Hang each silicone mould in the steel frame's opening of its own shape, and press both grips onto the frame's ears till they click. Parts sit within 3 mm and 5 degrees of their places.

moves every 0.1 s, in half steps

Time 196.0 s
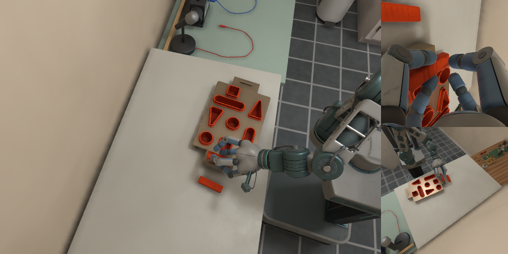C564 R527717329426562528485445582033t500470657i522500655m500522655r472500658e617635340

R500504502i502500501m500502501r503499499
Rt500501499i503500501m500503501r502499499
Rt500503499i501500500m500501500r503499498
Rt500504499i499500499m500499499r506499498
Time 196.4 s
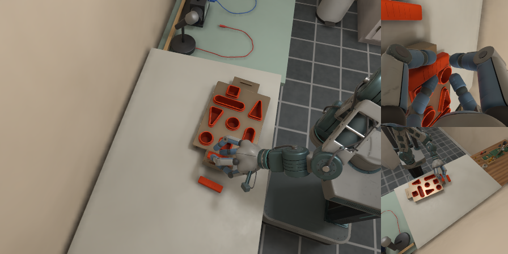C564 R527718329427562528485445582035t500470657i524500656m500524656r472500657e617635340

R500500500i497500499m500497499r507499498
R498504500500502498500r506499498
R498506500502504498500r506499498
R498508500502504498500r506499498
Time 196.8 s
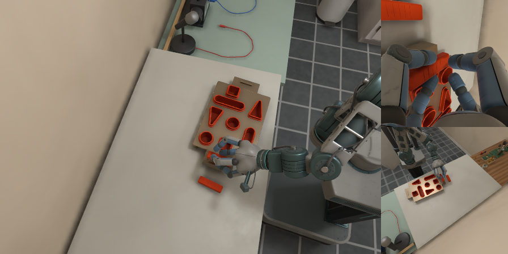C564 R526718329428562529485445582032t500470657i521500655m500522655r472500657e616635339

R500510500
R500512502500502498500i501500500m500501500r505499498
R500512502t500503499r505499498
R500512500500502500500r504499498
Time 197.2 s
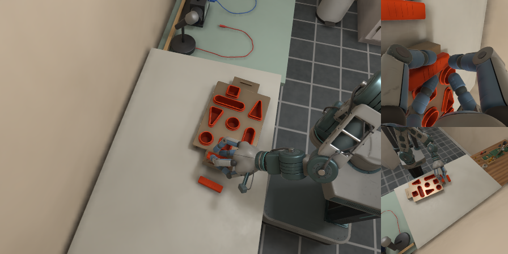C564 R526721329429563531486445582033t500470657i521500655m500522655r472500657e615635337

R500512500r505499498
R500510500t500504499r506499498
R500508500i499500500m500499500r506499498
R500506500r506499498
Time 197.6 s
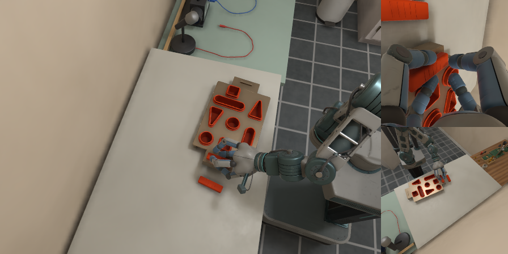C564 R526723329429563531487445582033t500470657i522500655m500522655r472500657e614636336

Rr506498498
Rr505498498
Rt500503499i501500501m500501501r505498499
Ri502500501m500502501r504499499
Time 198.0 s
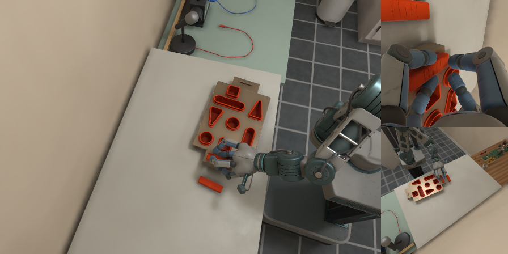C564 R526723329429563531487445582032t500470657i521500655m500522655r472500657e614636336

Ri501500500m500501500r505498498
R500502498t500508497i493500497m500493497r513498495
Rt500514494i484500492m500484492r521498490
R500502500t500516493i483500491m500482491r524498489
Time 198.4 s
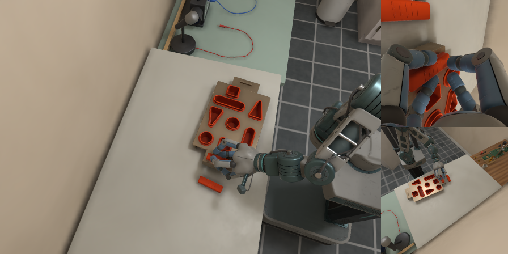C564 R526724329429563531487445582026t500471657i516500653m500516653r473500657e613636335

R500504500m500488494r523498489
R500508500i494500497m500494497r523498489
R500510500t500514494m500495497r523498489
R500514500r523498489
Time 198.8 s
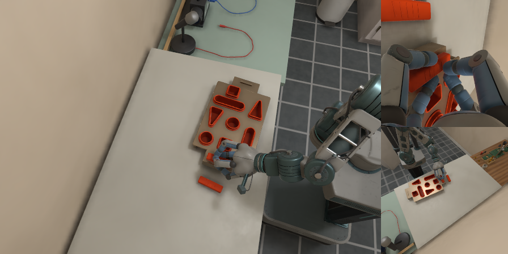C564 R526724329429563531487445582019t500472656i510500650m500510650r474500657e613636335

R500518500r523498489
R500522500r523498489
R500526498r523498489
R498502500500500500500
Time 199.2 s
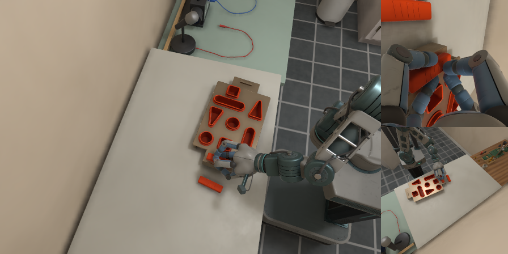C564 R527725329428562531488445582019t500473656i510500650m500511650r474500657e613636334

R498500498500500498500
hold
hold
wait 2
R498498498t500512495i496500497m500496497r520500490
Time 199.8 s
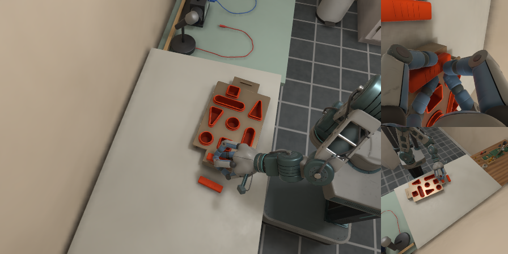C564 R526725329429563531487445583019t500472656i510500650m500511650r473500657e613636335

R496492499t500505498i498500499m500498499r509500497
R496482499500500500500t500499500i501500500m500501500r499500500
R497472496500500500500t500497500i503500500m500503500r498500500
R497460484t500496500i504500500m500504500r497500499
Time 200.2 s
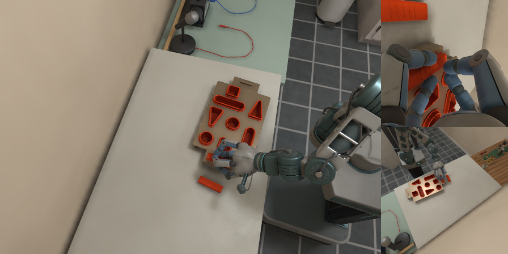C564 R526722329429563531487445582023t500471656i512500651m500513651r469500658e614636336

R497456468500500498500t500493501i515500504m500515504r495500499
R494464444499504496500t500496501i518500505m500518505
R492476424497504495500i517500505m500516505
R490490412497504495500t500499500i511500503m500511503
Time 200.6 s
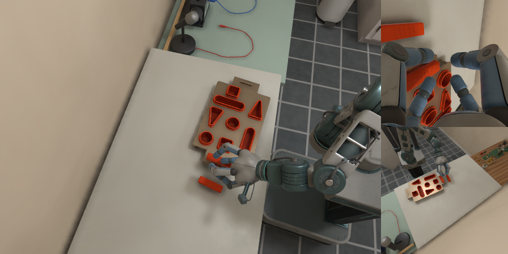C564 R525714318431566531486446583045t500465657i528500655m500529655r465500657e614636332

R490500414497504496500t500499500i507500502
R492510424499504496500m500504501
R494518440499502496500
R496522462
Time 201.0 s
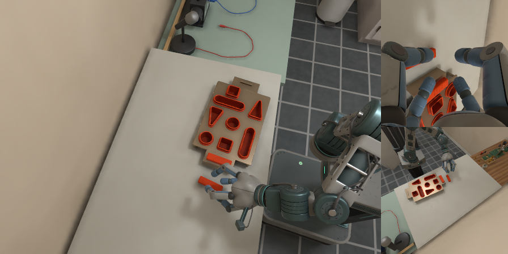C564 R524715303434568532487448584051t500464657i535500657m500535657r465500657e610639319

R498520482i501500501
R498512492498500500500
hold
hold
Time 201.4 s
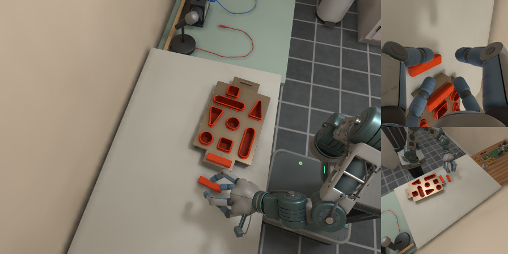C564 R523719299435569532487448585052t500464657i536500658m500535657r465500657e609640316

hold
R496506511t500497501i503500500m500503501r497500501
R492510520
R489512527r497500500
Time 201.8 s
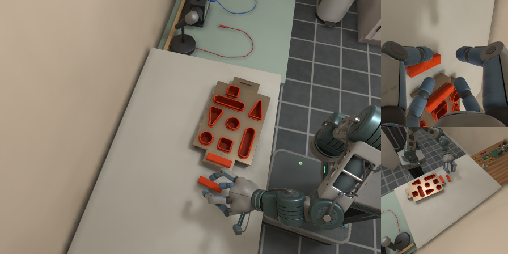C564 R522720301434569532487448585056t500462658i538500658m500537658r463500658e608640317

R489512527
R487512525m500501500
R487512525
R489518527
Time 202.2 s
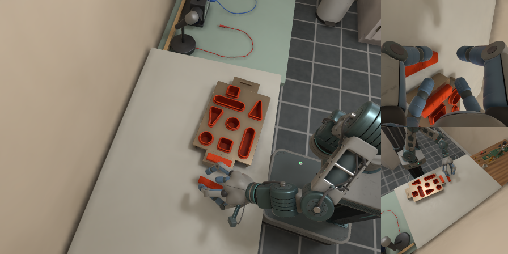C564 R520722307434569532487448585058t500462658i539500658m500538658r461500657e607640319

R491526524500500502500
R492534520
R494536511
R499530504
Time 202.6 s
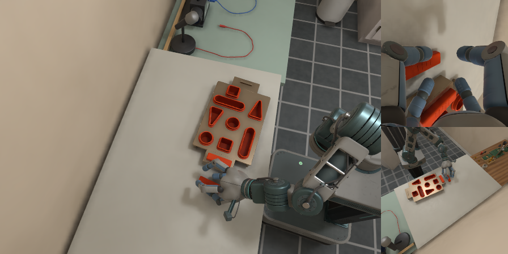C564 R518728310434568532487448584058t500462658i539500658m500539658r461500657e604642319

R500522502
R500514500
R500510500
hold
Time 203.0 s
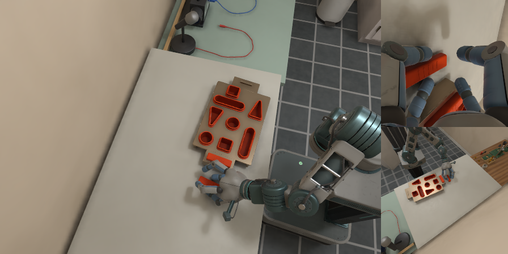C564 R518733311434568532487448584058t500462658i539500658m500539658r461500657e603643318

hold
R500500500
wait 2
R502502498t500506500i494500500m500494500r510500501
R504504497r510500501
R504504497498500500500t500506500i494500500m500494500r505500500
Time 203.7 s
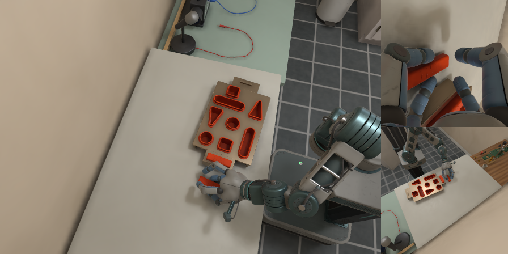C564 R518734310434568532487448585048t500467658i534500658m500534658r469500658e602643317

R502502498t500506500i494500500m500494500r504500500
Rt500503499i496500499m500496499r505500498
R502500500t500505498i493500497m500493497r510500497
R502496500m500495498
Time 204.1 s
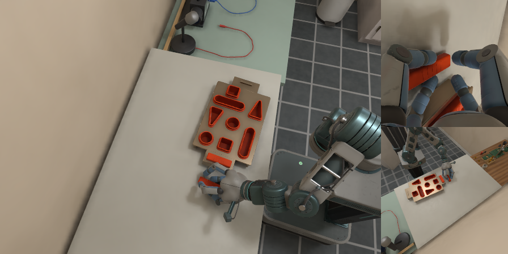C564 R519734310434568531487449585038t500470657i528500656m500527656r472500657e603643317

R502488500t500505499i495500499m500495499
R500476500t500504499
R501462504
R505446515
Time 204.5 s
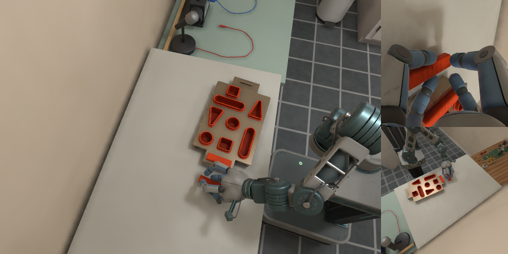C564 R519728310434568531487449585034t500470658i524500656m500524656r472500657e605642320

R512434528
R524432554
R531440579500498498500i501500500m500501500r506499499
R536460597r505499499
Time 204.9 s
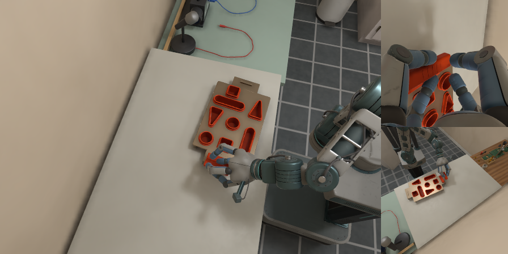C564 R524714323434568530486449585035t500470658i524500656m500524656r472500658e613636333

R542480604502498500500t500503499m500502500r505499498
R542492606502498500500i501500500r505499498
R543498608500498500500r505499498
R543500608t500504499i499500500m500499500r507499498
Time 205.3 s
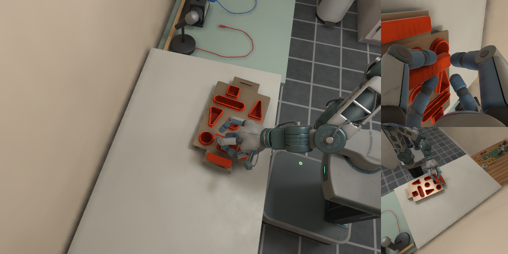C564 R531713343433568530485449584036t500470658i525500656m500526656r472500658e626633352

R542500606500498498500r507499498e561498585
R542500606r507499497e562500583
R546500611500498500500r507499498e566500574
R545500607500498500500i501500500m500501500r505499498e572500563
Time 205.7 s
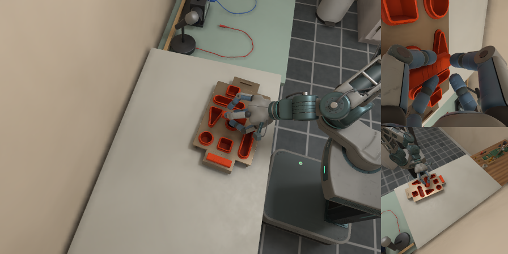C564 R541713369432568529484448584035t500470658i524500656m500525656r473500658e639633369

R544500605t500503498i502500500m500502500r504499498e572500550
R543498608500498498500t500502499i503500501r503499499e572500540
R543500608r504499498
R543502608498498500500t500504499i499500500m500499500r507498498
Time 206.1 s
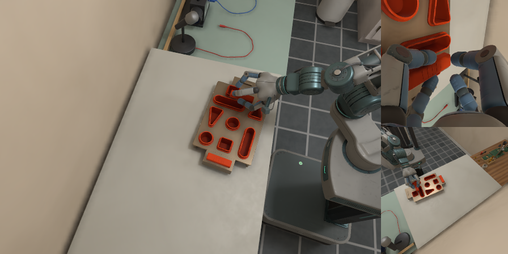C564 R550713392433569528482448584037t500470657i527500657m500526656r472500658e653633378

R542504604498496500500t500505499i498500499m500498500r507498498
R538508592r507498498
R532514575r507498497
R520520549r506498498
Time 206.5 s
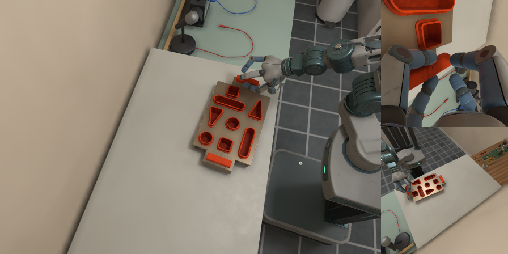C564 R557715410432569526481449584035t500470658i525500656m500524656r472500658e661633380

R512520530t500503499m500501500r506498498
R505514513i501500500r505498498
Rr504498499
Rr504498499
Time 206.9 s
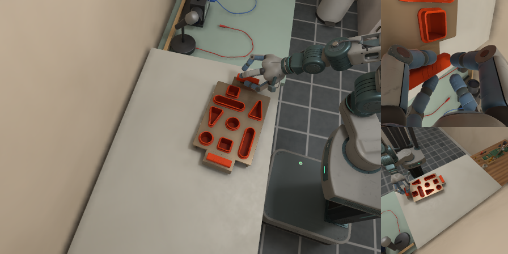C564 R558718412432569526481449584036t500470658i525500656m500525656r472500658e660633381

Rr506498498
Ri499500500m500499500r507498498
R500500500r507498498
R500502502498502500500r506498498
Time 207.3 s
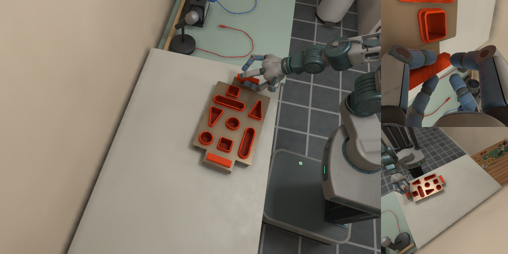C564 R558718412432569526481449584035t500470658i525500656m500525656r472500658e660633381

R501506504498504498500r505498498
R498510502498504498500i501500500m500501500r505498498
R498510502498502498500t500503499m500502501r504498498
R500512502498502498500i502500501r504498499
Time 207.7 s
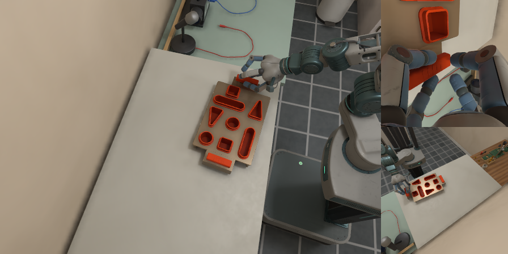C564 R558720413433570526482451585036t500470658i526500656m500526656r472500658e658633381

R500512502r504498498
R500512500r505498498
R500510500r505498498
R500510500r505498499
